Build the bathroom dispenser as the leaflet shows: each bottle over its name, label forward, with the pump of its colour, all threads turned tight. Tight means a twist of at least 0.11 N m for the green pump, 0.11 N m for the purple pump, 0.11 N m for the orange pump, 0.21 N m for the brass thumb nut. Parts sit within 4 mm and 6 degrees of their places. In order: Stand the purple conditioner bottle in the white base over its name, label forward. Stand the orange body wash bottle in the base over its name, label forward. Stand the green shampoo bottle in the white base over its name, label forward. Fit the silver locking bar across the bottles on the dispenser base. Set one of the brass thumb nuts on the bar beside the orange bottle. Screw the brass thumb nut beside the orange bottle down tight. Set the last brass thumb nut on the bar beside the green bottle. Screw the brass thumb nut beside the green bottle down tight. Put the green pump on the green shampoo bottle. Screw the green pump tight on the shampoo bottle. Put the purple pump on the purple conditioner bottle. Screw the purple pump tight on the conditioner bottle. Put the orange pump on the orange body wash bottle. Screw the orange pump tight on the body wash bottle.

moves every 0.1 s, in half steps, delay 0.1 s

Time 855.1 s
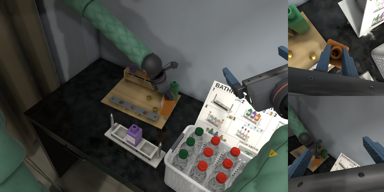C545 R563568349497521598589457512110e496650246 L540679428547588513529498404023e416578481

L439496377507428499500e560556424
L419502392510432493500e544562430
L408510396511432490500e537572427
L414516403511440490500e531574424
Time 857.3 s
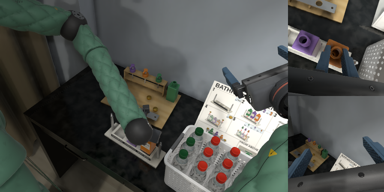C545 R563568349497521598589457512110e496650246 L515687383522581555593500462023e432605450

L498506499
L496508498
L496508500
L496508500
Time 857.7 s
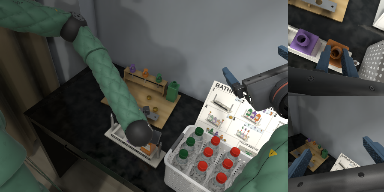C545 R563568349497521598589457512110e496650246 L515690383522581555593500462023e432606450

L496508498
L496508498
L498506499
L497506501
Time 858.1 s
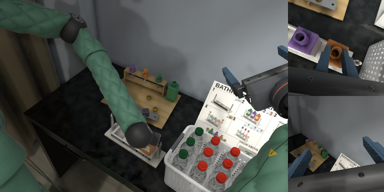C545 R563568349497521598589457512110e496650246 L515692383522581555593500462023e431608449

L497506501
hold
L496496498
hold
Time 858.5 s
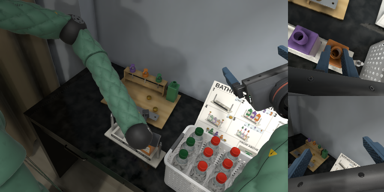C545 R563568349497521598589457512110e496650246 L515694383522581555593500462023e431608449

hold
L497496501
hold
hold
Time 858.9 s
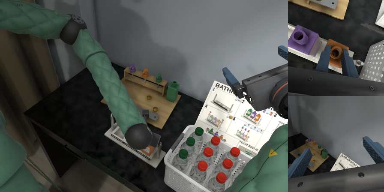C545 R563568349497521598589457512110e496650246 L515694383522581555593500462023e431608449

L498496499500500500523
hold
hold
hold
L496496498
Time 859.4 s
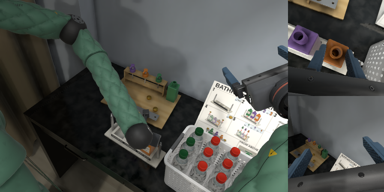C545 R563568349497521598589457512110e496650246 L515694383522581555593500462046e431608449

L493484490
L489470484
L489454484
L492446494499502502500
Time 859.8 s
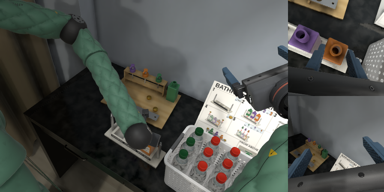C545 R563568349497521598589457512110e496650246 L515691381522581555593500462046e432608449

L500446524497508503500
L510450557497514503534
L520456592495522507500
L530462616492530508500
